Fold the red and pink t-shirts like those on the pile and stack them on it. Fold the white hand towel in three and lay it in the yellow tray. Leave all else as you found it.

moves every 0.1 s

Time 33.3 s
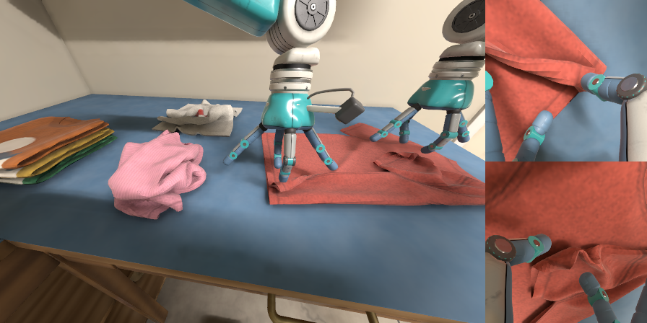C537 R596546329499599483497483401040t500473623i596500609m500527623r407500612e617490268 L516546308499597474498474403040t500527623i591500613m500473623r404500608e451469306 E509537

R500471504 L500471504
R500466502 L500467502
R500466500e503479504 L500466501
R500470499e504477503 L500470499
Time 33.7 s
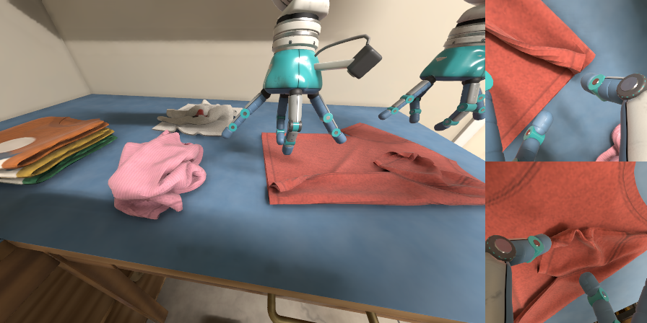C537 R596534330500599483497483402040t500473623i596500609m500527623r407500612e617483270 L516533309500597474498474403040t500527623i591500613m500473623r404500608e449462306 E509537

R500481499e503484501 L500482499e500488499
Re501495500
hold
L500499499
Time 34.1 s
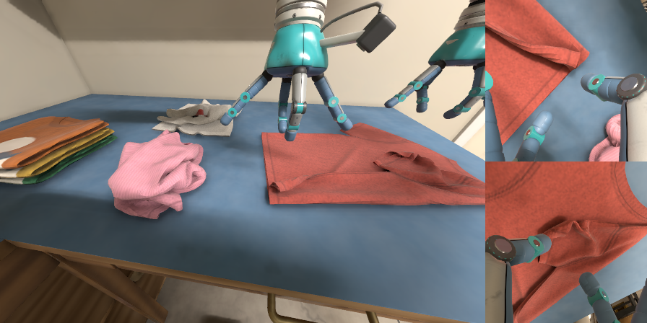C537 R596529330500599483497483402040t500473623i596500609m500527623r407500612e618479270 L516529309500597474498474403040t500527623i591500613m500473623r404500608e449459306 E509537

R500499498 L500499498
R500502494502500500500 L500503495503500500500
R500506490504500500500 L500507493506500500500
R501508488506500500500 L500508491507500500500
